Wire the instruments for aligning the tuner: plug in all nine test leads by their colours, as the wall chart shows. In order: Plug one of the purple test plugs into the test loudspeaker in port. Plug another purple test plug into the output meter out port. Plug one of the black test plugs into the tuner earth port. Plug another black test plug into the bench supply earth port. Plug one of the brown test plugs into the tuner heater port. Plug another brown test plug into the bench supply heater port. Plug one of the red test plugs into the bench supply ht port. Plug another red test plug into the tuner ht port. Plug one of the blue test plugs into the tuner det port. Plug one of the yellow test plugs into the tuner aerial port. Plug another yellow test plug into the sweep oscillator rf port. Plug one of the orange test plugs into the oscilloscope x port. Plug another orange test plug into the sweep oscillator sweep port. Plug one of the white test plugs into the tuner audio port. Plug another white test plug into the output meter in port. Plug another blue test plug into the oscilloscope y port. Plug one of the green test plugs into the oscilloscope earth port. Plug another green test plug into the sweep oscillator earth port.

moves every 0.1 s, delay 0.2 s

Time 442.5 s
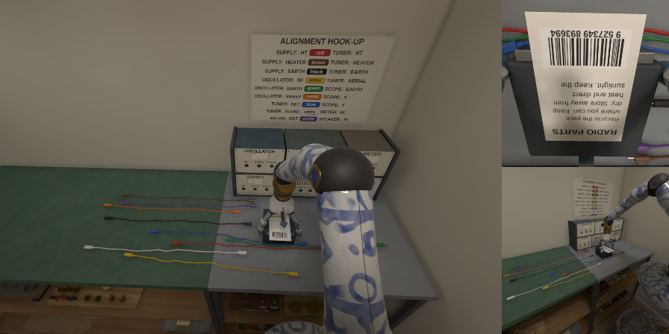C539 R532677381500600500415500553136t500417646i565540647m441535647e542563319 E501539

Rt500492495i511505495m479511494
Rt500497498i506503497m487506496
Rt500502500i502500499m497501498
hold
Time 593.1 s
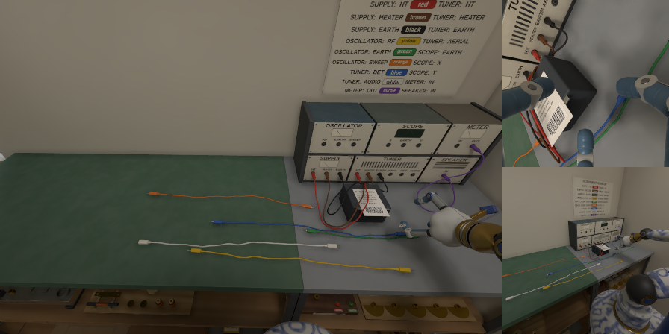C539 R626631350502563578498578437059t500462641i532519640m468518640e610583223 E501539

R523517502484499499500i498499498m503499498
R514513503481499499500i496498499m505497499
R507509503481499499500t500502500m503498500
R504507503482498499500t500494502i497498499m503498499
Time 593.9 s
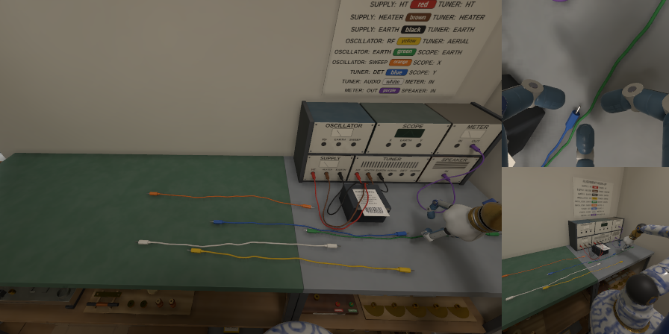C539 R640643351499590544502544410029t500473632i517510630m483510630e616579249 E501539

R503508503482498499500t500500502
R502508503482498499500
R502508502483499499500
R502507502486499499500
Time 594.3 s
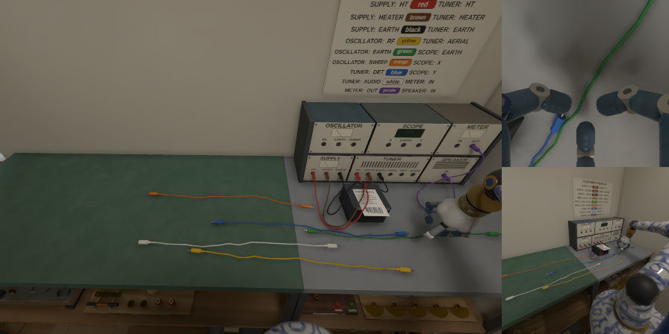C539 R641647352499598518505518402029t500476632i519511632m481511632e616579266 E501539

R501505502490499499500
R501502501
hold
hold
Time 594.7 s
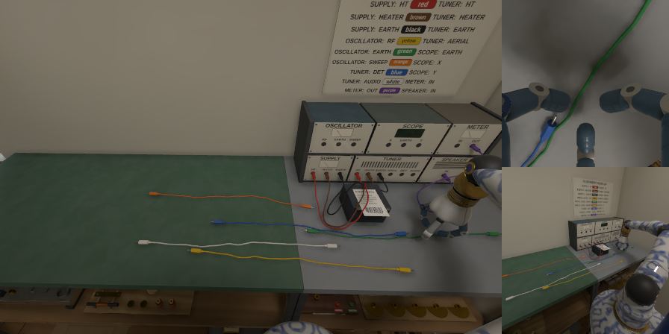C539 R642650352499600500507500400031t500476633i520511632m480512633e615580275 E501539

hold
R496506499499498500500
R494512498499497500500
R493514499500497500500
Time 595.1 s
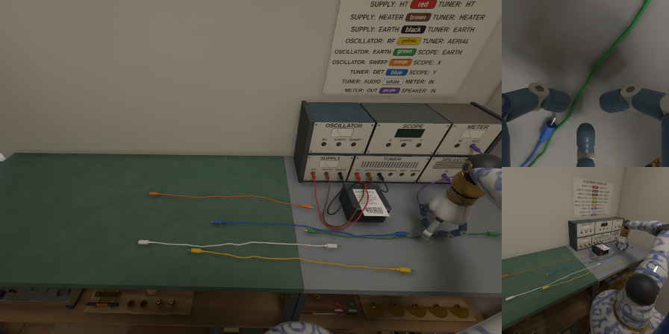C539 R642651352500600499508499400031t500476633i520511632m480512633e615581276 E501539

R494513499500497500500
R496511499
R498509499
hold
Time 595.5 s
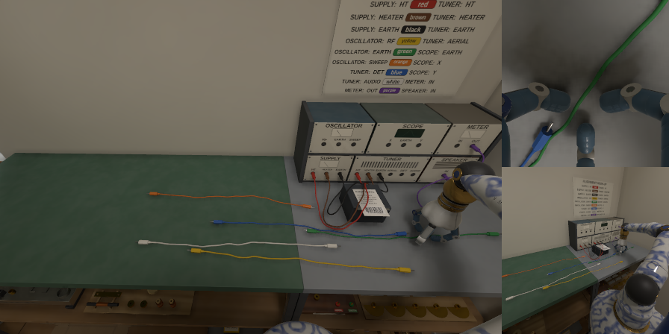C539 R639657351500600499512499401031t500476633i520511632m480512633e616582275 E501539

R500501500
hold
Rm499500500
R500501499
R501501495
R501501490i501501500
R500501483
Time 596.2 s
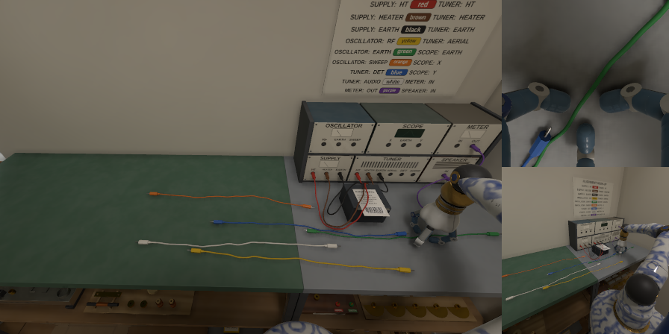C539 R639658351500600499512499401031t500476632i520511632m480512632e616582274 E501539

R500500479m499500501
R500500476i500501501
R500500476m500500501
R499501478
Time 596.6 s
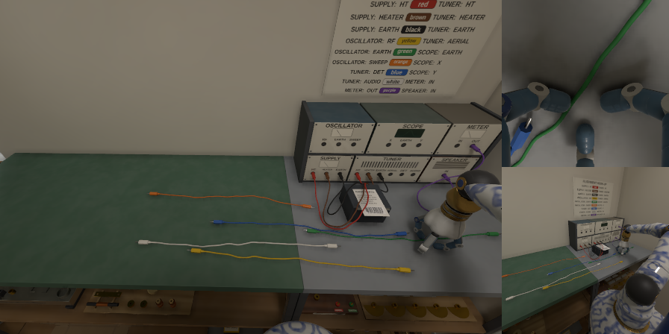C539 R639658343500600499512499401032t500476632i521512632m479511632e616579266 E501539

R500501480
R500500488
Rm499502501
hold
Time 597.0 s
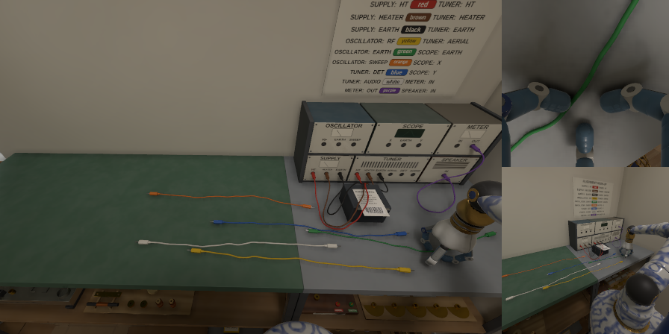C539 R639658334500600499512499401031t500476633i520512633m480511633e615576259 E501539

R500501500
R500499501i500499500m499501500
R500492504
R499485509
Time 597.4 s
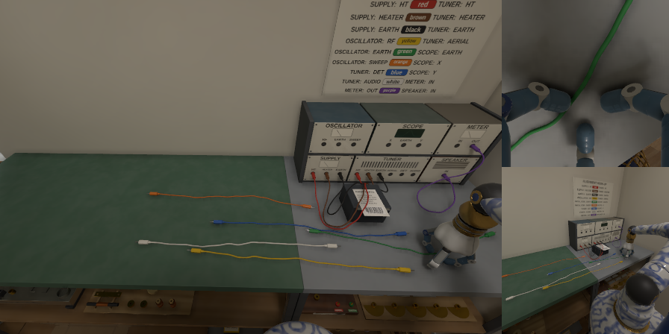C539 R639657334500600499512499401032t500476633i520512633m479512633e615576259 E501539

R493486514
R486491517m501499500
R483495519
R482499520500501500500
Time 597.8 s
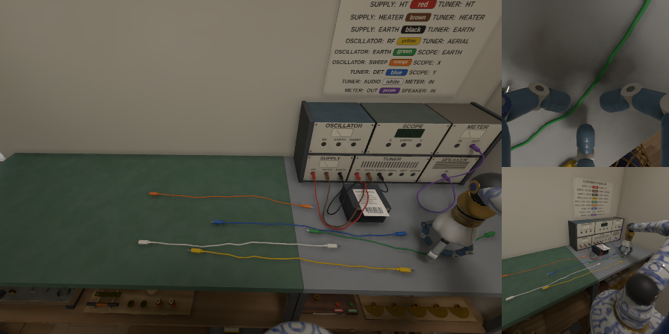C539 R636652340500600499512499401032t500476633i520511633m479512633e614575263 E501539

R481501521
R480500520501501500500
R483500518
R486500514
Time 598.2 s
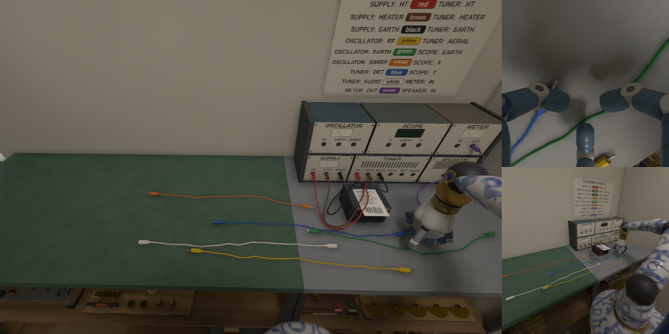C539 R628652348500600499510499401031t500476633i520511633m480512633e612574270 E501539

R492500508
R497500503
hold
hold
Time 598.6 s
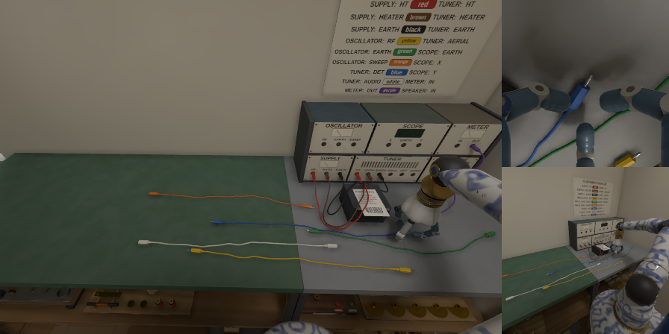C539 R624652352500600499510499401031t500476633i520511633m480512633e612574274 E501539

hold
hold
hold
R500499499
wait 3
R500507501
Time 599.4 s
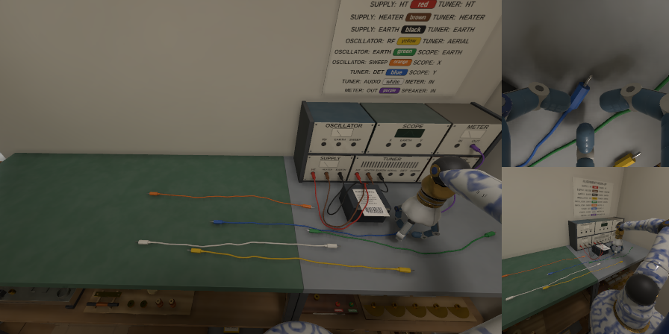C539 R624652352500600500510500401031t500476633i520511633m480512633e612574274 E501539

R500514501500501500500
R500514501
R500510500
R500505500500500500500
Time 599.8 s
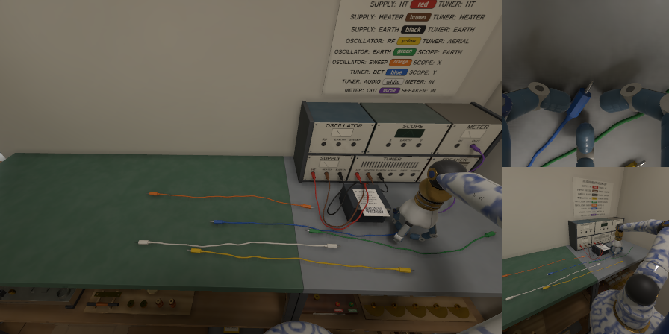C539 R624657352500600499509499400031t500476633i520511633m480512633e613576274 E501539

hold
Rt500503500i497499500m502499500
Rt500505500i496498500m504498500
R500501500i496498500
Rt500504500i496498500m504498500
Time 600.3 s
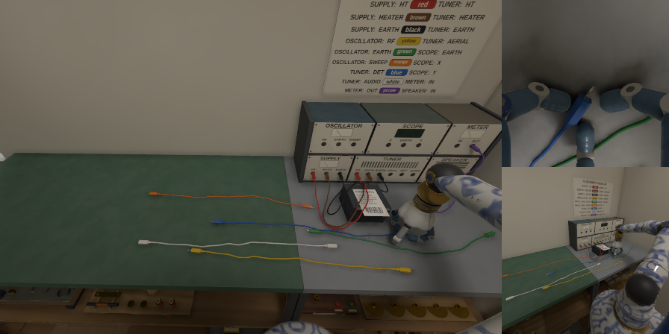C539 R624658353500600499509499400029t500478633i519511632m481511632e613576275 E501539

Rt500503500i496498500m504498500
Rt500503500i496498500m504498500
Rt500498500i501500500m504498500
Ri501500500m504497500
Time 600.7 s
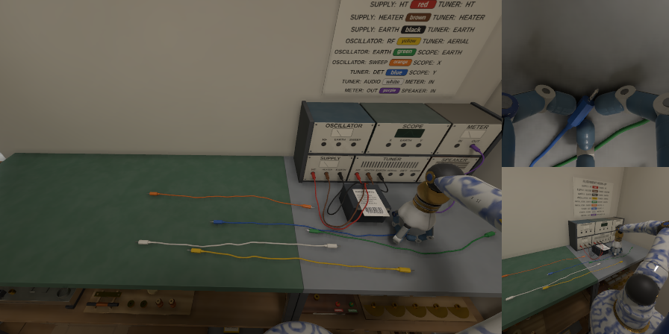C539 R624658353500600500509500400019t500482632i515509632m485509632e613576275 E501539

Rt500501499i497498499m501499499
Rt500505498i494497497m502498498
Rt500506497i493496496m503498497
Rt500505498
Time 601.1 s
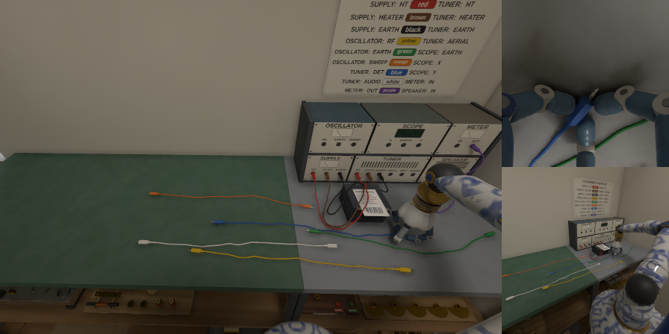C539 R624658353500600499509499400017t500481632i514508632m488507632e613576275 E501539

Rt500505498i496496498m503497498
Ri498496499
Ri499496499
R501500500
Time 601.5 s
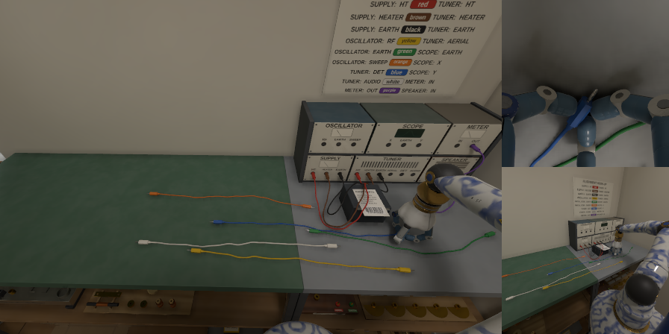C539 R624658353500600499509499400013t500483632i511508631m490507631e613576275 E501539

R506497501500499500500
R512494502500497500500i497497498m503497498
R517495502500494500500
R521499503500492500500
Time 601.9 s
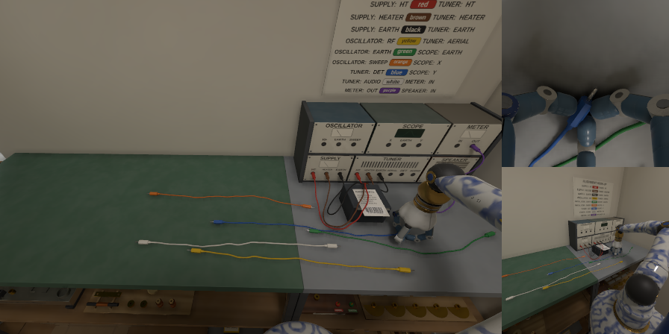C539 R626657353500600499510499401013t500483632i511507631m490507631e613577275 E501539

R524500504500491500500e507515506
R524500504500491500500
R524500503500491500500
R523501503500491499500
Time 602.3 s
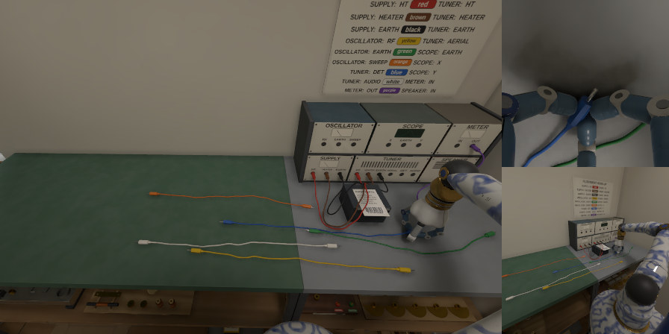C539 R635656354499600499522500403012t500483632i510507631m491507631e616582277 E501539

R518502503500493499500
R513504502500495499500t500504498i498497498
R507503501t500501499i499499499m500499499
R502501501500499500500t500499500i501500500m499500500
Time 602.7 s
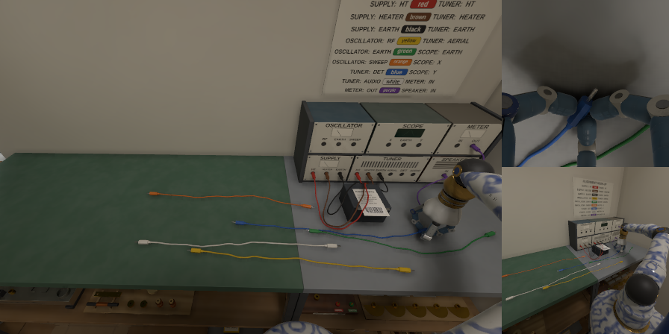C539 R644657355499600499534499406012t500483632i510507631m491507631e617586280 E501539

Rt500499500i501501500m499501500
Rt500498500i502501500m498501500
Rt500498500i503501500m497501500
Rt500494500i507503500m493504500
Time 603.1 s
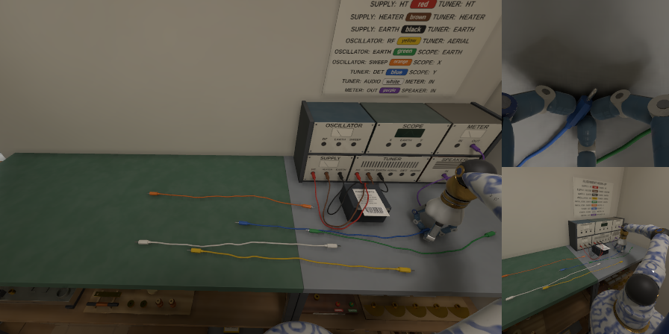C539 R645657356499600499535499406014t500481633i511508631m490508631e617587281 E501539

Ri507503501m492504501
Rt500498500i506502502m493503502
hold
hold
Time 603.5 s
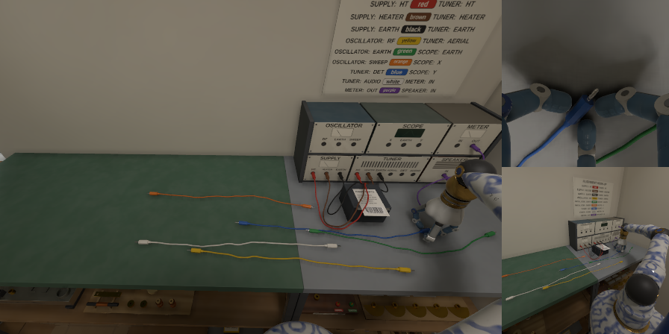C539 R645657356499600499535499406027t500476633i517511631m483511631e617587281 E501539

R500499500i501501500
Rm499500500
R500496500
R500493500i501500500
R500490500
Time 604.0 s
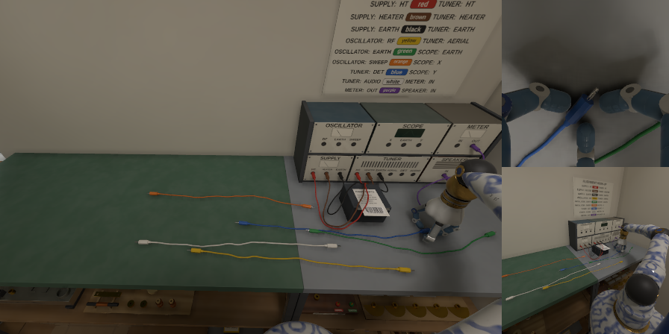C539 R645657356499600499535499406030t500477633i520512632m480512632e617587281 E501539

R500488500
R500491500
hold
hold
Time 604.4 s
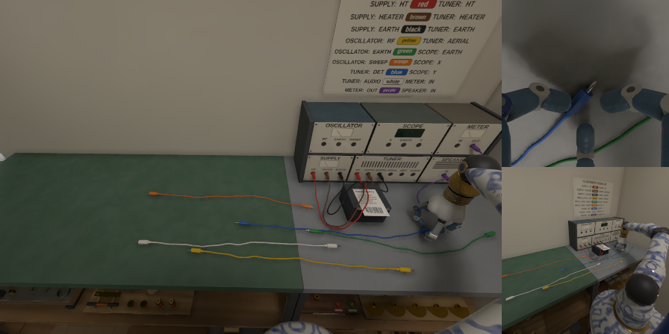C539 R645653356499600499535499406031t500477633i520512632m480512632e616585281 E501539

hold
R499487500502506499500t500505500i496498500m504498500
R498474500505513497500
R496469499508519496500t500505500i496498500m504498500
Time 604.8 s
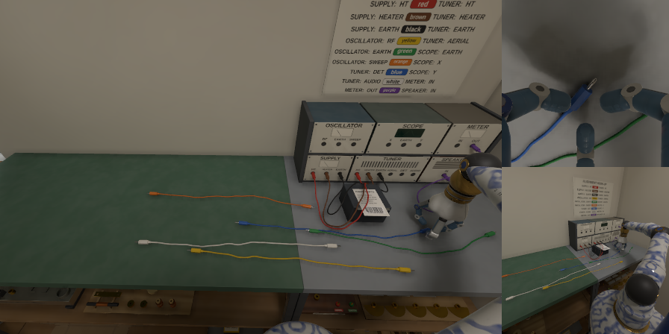C539 R645650356500600500532500405030t500478633i520512632m480511632e615584280 E501539

R495471500509523496500t500500499i499499500m501499500
R493475501510525496500t500502499i497498498m503498498
R492480502510525496500t500499500i500499500m500499500
R492484501510525496500t500501500i497498499m503498499
